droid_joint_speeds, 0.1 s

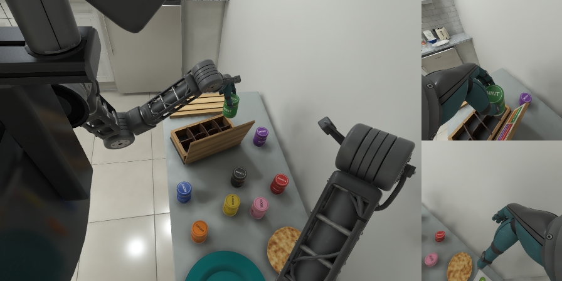R joints 64 7 -35 89 31 -98 30, 630 -19 484, 5 9 -99, 97 25 7, 96, tips 15 -12 123, 21 106 124, 4 106 125, -13 107 122. L joints 4 18 12 124 -9 -97 72, 493 443 283, 40 -10 -91, -23 -97 1, 48, tips 15 -15 124, 24 -77 126, 6 -78 126, -10 -43 56. Torso joints 501. Base. Camera 254 -237 943, 16 60 -79, 98 -15 8

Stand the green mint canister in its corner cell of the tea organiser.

[0.01, -0.01, 0.00, 0.00, 0.00, -0.01, 0.00, 0.00, 0.000, 0.000, 0.000, 0.000, 0.000, 0.000, 0.000, 0.000, 0.000, 0.000, 0.000, 0.000, -0.23, 0.06, 0.04, -0.51, 0.15, 0.77, 0.07, 0.66, 0.000, 0.000, 0.000, 0.000, 0.000, 0.000, 0.000, 0.000, 0.000, 0.000, 0.000, 0.000, -0.006, 0.000, 0.000, 0.00]
